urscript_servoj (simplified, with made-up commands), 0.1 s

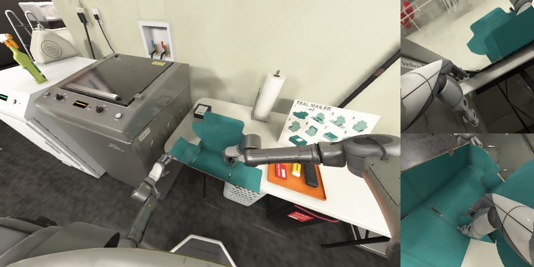R joints 67 41 -101 99 53 -34 11, 594 -89 766, 10 -25 -96, 24 95 -22, 0, tips 17 41 134, 23 56 131, 4 52 125, -11 105 133. L joints -8 6 3 70 -34 41 40, 545 291 709, 79 -29 -54, -54 11 -84, 104, tips 9 10 133, 25 -110 136, 7 -113 135, -11 -113 132. Torso joints 766. Base. Head 11 46. Camera 132 16 1466, 68 13 -72, 19 -98 0
right: servoj([1.1703, 0.7242, -1.7704, 1.7338, 0.9199, -0.5872, 0.1875])
right: rq_move(255)
right: set_thumb([0.017, 0.041, 0.134])
right: set_index([0.023, 0.056, 0.131])
right: set_middle([0.004, 0.052, 0.125])
right: set_ring([-0.011, 0.105, 0.133])
left: servoj([-0.1478, 0.1111, 0.0492, 1.2134, -0.5851, 0.7074, 0.6935])
left: rq_move(0)
left: set_thumb([0.009, 0.010, 0.133])
left: set_index([0.025, -0.110, 0.136])
left: set_middle([0.007, -0.113, 0.135])
left: set_ring([-0.011, -0.113, 0.132])
set_torso([0.766])
set_base([0.000, 0.000, 0.0000])
set_head([0.1925, 0.8022])

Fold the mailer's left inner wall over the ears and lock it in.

right: servoj([1.1733, 0.7153, -1.7801, 1.7224, 0.9386, -0.5877, 0.1761])
right: set_thumb([0.023, 0.069, 0.122])
right: set_index([0.023, 0.048, 0.126])
right: set_middle([0.006, 0.045, 0.121])
right: set_ring([-0.010, 0.105, 0.133])
left: servoj([-0.1406, 0.1034, 0.0490, 1.2201, -0.5699, 0.7220, 0.7028])
left: set_thumb([0.009, 0.011, 0.132])
left: set_index([0.025, -0.113, 0.134])
set_base([0.000, 0.000, 0.0001])
